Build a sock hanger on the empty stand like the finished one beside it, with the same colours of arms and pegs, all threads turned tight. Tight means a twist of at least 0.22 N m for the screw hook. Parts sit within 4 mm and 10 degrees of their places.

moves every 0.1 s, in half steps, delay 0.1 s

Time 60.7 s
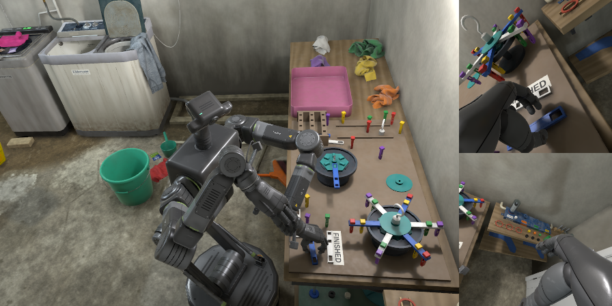C541 R509711416500600500586500450096t515488623i521606624m504606625r487607622l472604602e439718402 L547826464500600501400500499034t515478624i524429625m506429625r490459566l479461559e551746529

L501514504e499506498
L499506503e499502498
Le500500500
L499498503
hold
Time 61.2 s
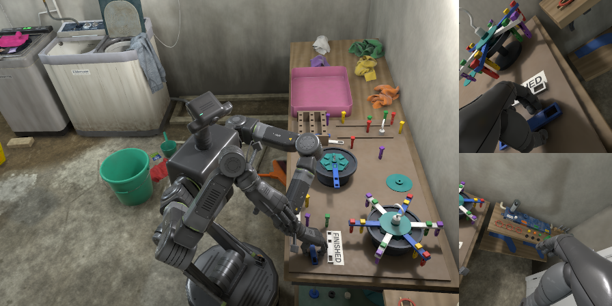C541 R509712416500600500586500450096t515488623i521606624m504606625r487607622l472604602e439718402 L547830463500600501400500498034t515478624i524429625m506429625r490459566l479461559e551748528

hold
Lt500498500i500502500m500503500
Lt500496500i500504500m500505500
Lt500496500m500505500
Lt500496500i500504500m500505500
Lt500496500i500504500m500505500
Lt500496500i500504500m500505500
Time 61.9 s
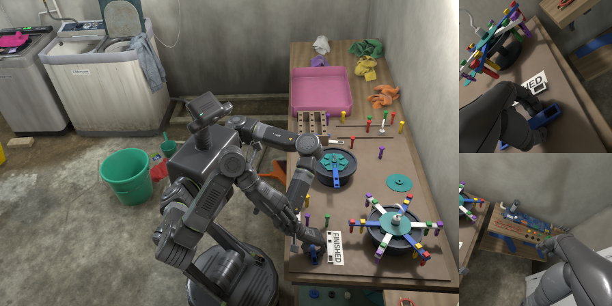C541 R509711416500600500586500450096t515488623i521606624m504606625r487607622l472604602e439718402 L547830464500600501400500498024t515473624i524434625m506435625r490459566l479461559e551748528

Lt500496500i500504500m500505500
Lt500501500i500504500m500500499
Li500504500m500500499
Lt500498499i499500500m500502499
Lt501488497i499502499m500506498r500500498l500500499
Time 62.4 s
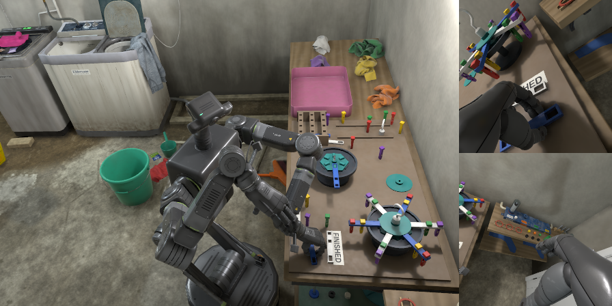C541 R509711416500600500586500450096t515488623i521606624m504606625r487607622l472604602e439718402 L547830464500600501400500498020t515473625i524438625m506437625r490459566l479461559e551748528

Lt502480495i498506498m499510497r500500497l500500497
L499494503t502477493i499509497m499511496l501500497
L499468503i499510496m499512495r500500497
L501434502r500500497l501499498
L501404502i498510497l500500498e501440515
